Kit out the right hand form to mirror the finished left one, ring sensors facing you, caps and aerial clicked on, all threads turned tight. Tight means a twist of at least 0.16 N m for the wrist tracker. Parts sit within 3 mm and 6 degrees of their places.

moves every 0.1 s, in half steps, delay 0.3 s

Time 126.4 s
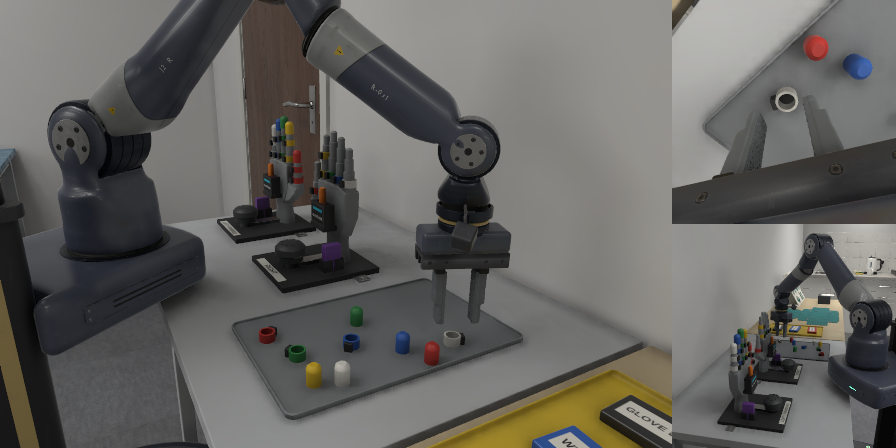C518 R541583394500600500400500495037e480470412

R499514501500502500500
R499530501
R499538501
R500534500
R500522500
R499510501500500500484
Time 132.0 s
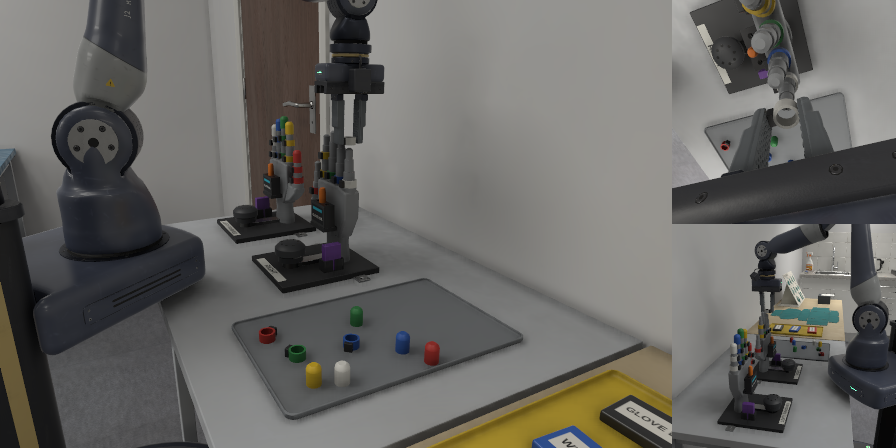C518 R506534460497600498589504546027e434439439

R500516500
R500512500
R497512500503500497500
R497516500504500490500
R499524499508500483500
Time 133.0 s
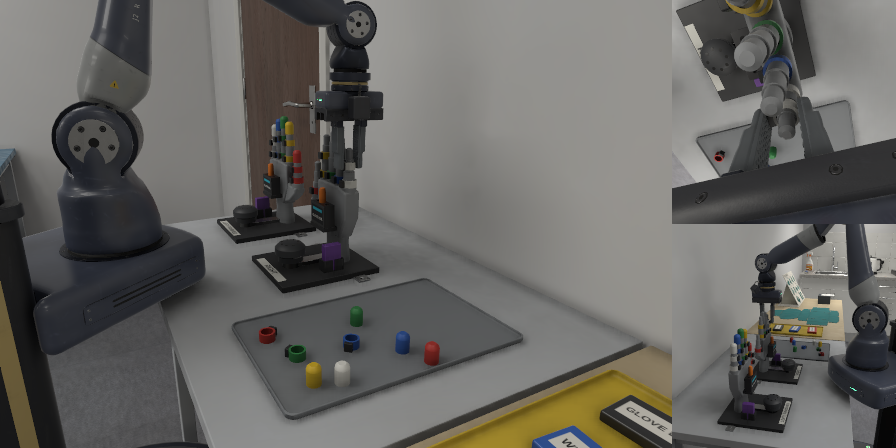C518 R506544460498600499589502546027e439440441

R500502500500500500510
R500502500500500500507
hold
hold
R499488499
R499466499
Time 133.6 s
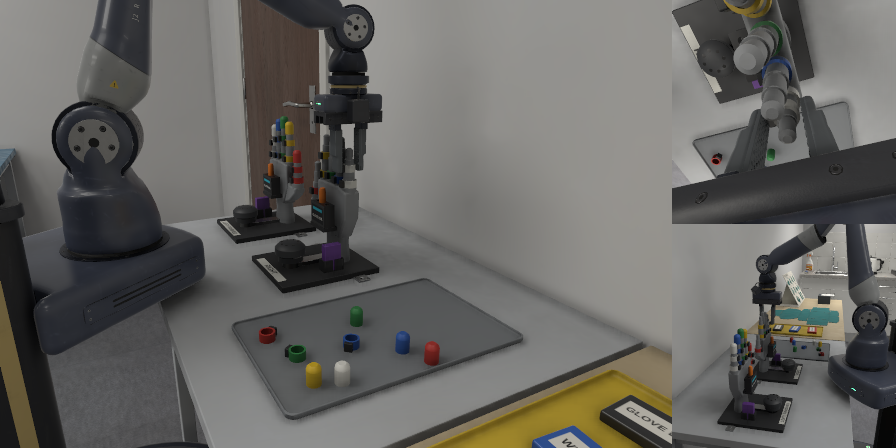C518 R506545460500600500589500547032e439440441

R504452487500502500500
R514450463500508500500
R517472435500514500500
R513504411500520500500
R501530402500528500503
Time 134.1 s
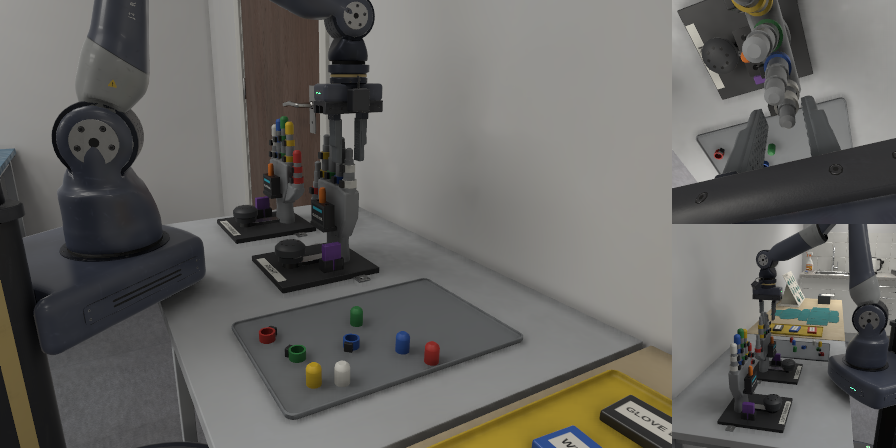C518 R506540459500600499589500546034e436439439

R491546404500532500500
R481554411500534500500
R476558417499536501500
R473560419497536500500
R470560425499536499500
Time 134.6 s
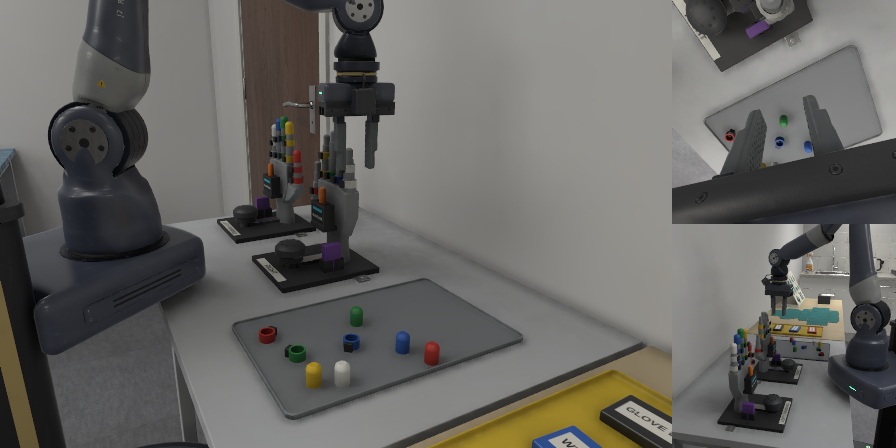C518 R508542437500600500597500526037e437439434

R466560427500536500500
R466562427500536500500
R466564427497536500500
R464564425497536500500
R464564425500532500500
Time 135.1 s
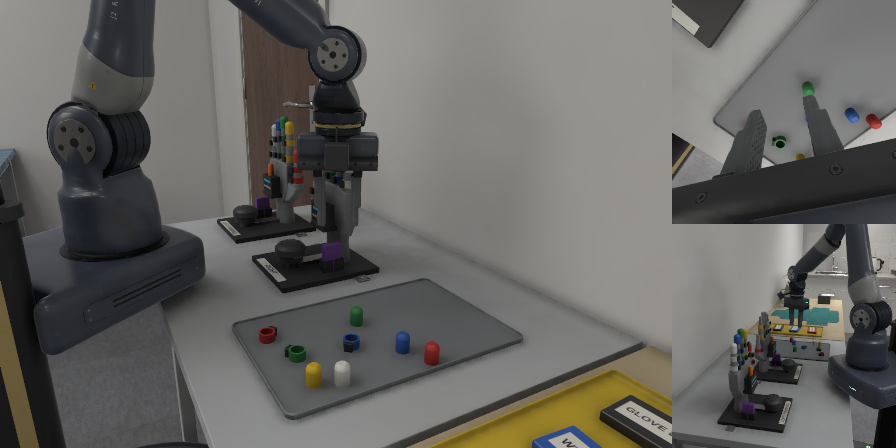C518 R500558415500600501600500492037e442441426

R463564424500528500500
R469558429497524500500
R479540445497516500500
R487526462499508501500
R493514479500504500500
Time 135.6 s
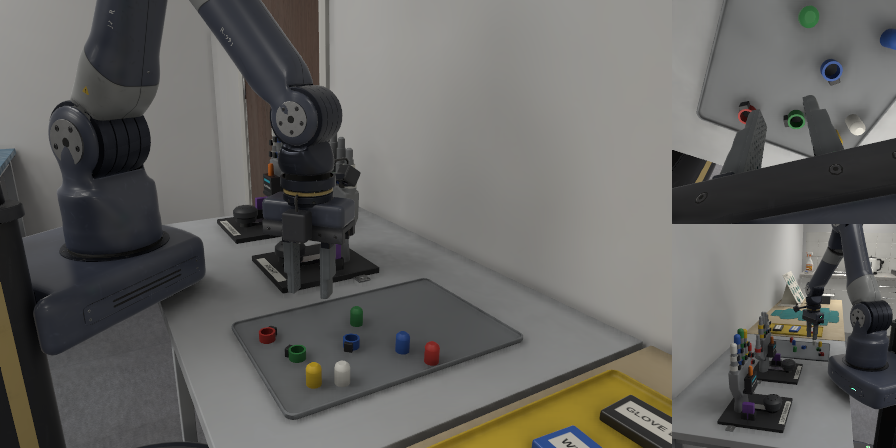C518 R491576394500600501592501461037e451447413

hold
R499500499
hold
hold
R500498503
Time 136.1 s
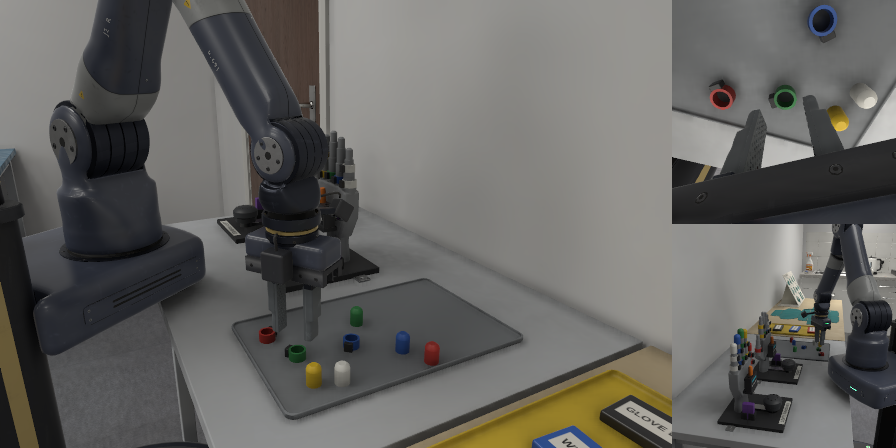C518 R487583385500600501589500453037e454450406

R500506503
R499522504497500500500
R499536504
R500538503
R500530500
R500516500
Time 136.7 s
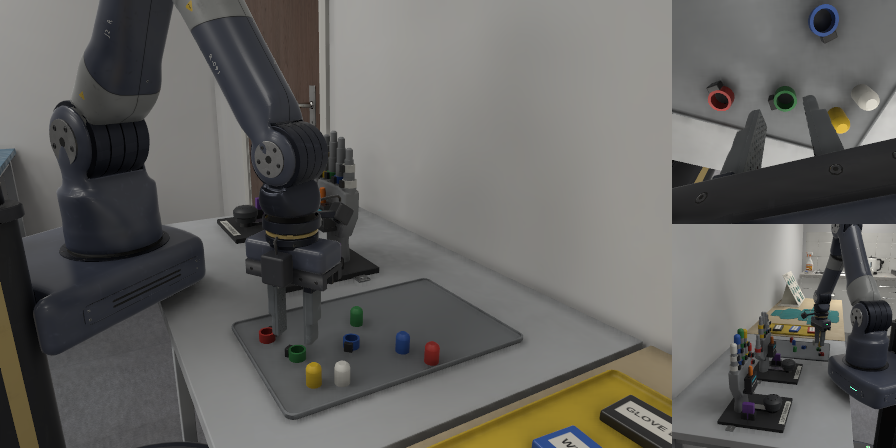C518 R487585385500600500589500454037e455452405

hold
hold
R499500501500500500484
hold
hold
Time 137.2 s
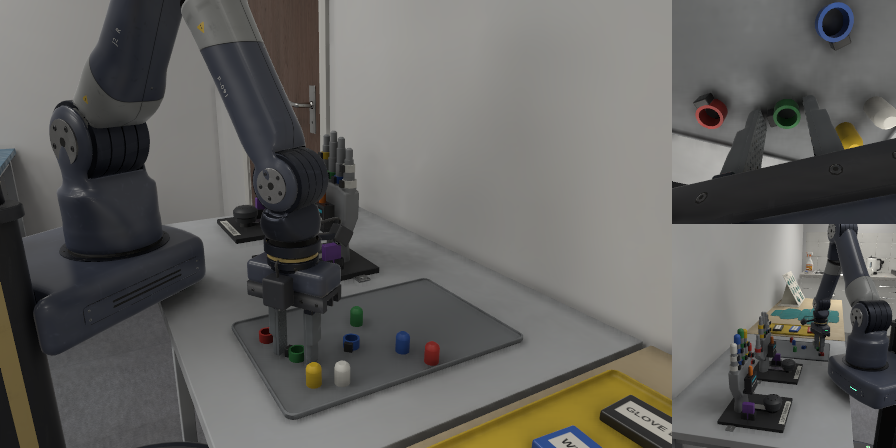C518 R487592386500600499589500454037e460456403

hold
R500496503
R501488507500498500493
R503476520500496500504
R506458548500492500500
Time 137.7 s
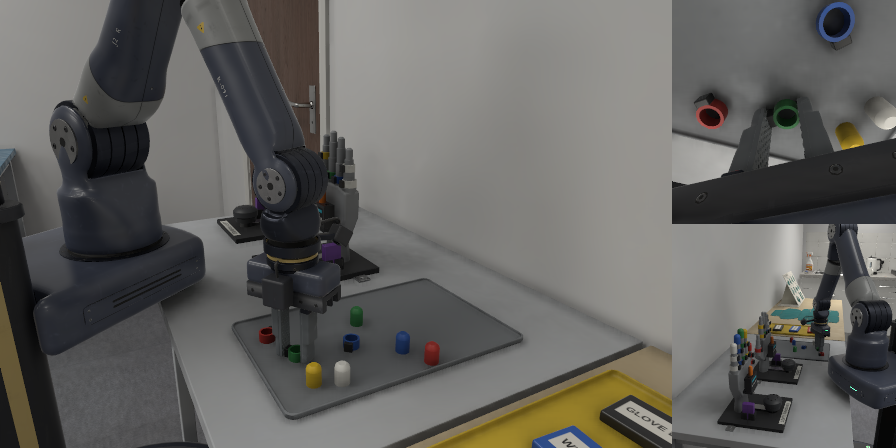C518 R487592386500600499589500454027e460456403

R509442571500486500500
R510432581500480500500
R510430581501476499500
R510428578503474500500
R510426575501472501500
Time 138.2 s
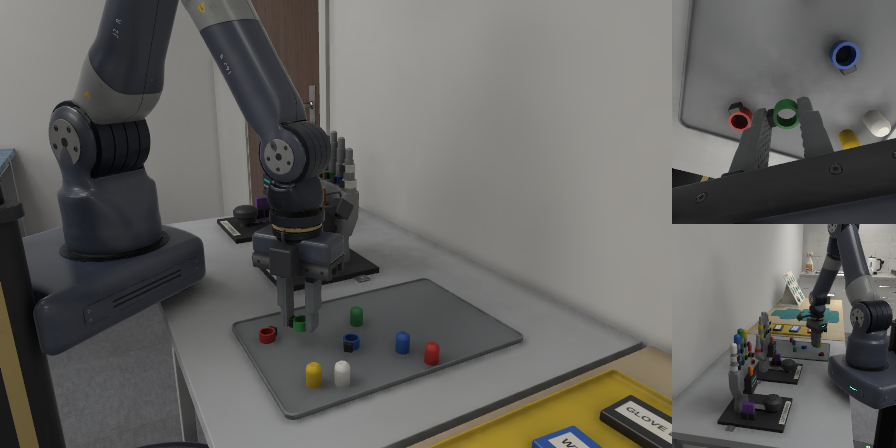C518 R489583395500600499591500459027e455449412

R510426575501472501500
R510426575503470500500
R510426575501468499500
R510426575500468500500
R510426578501468501500
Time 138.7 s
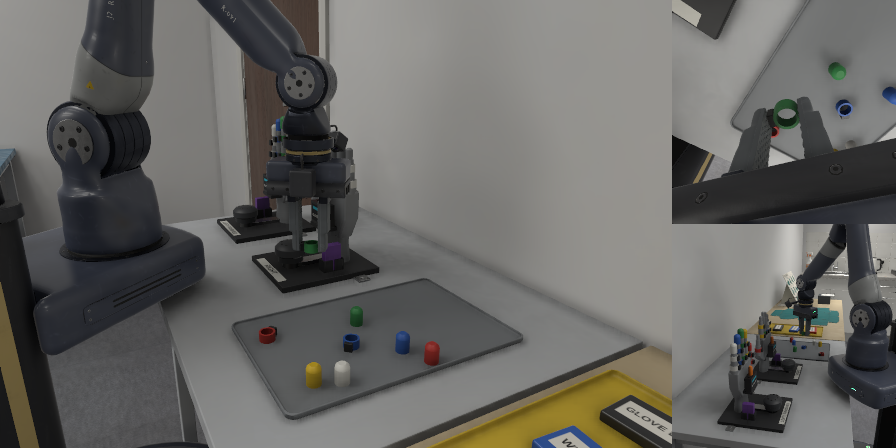C518 R491563416500600499599500483027e439440427

R511428579501468501500
R511430579503470500500
R511434579503470500500
R510438583500472500500
R513442589500474500500
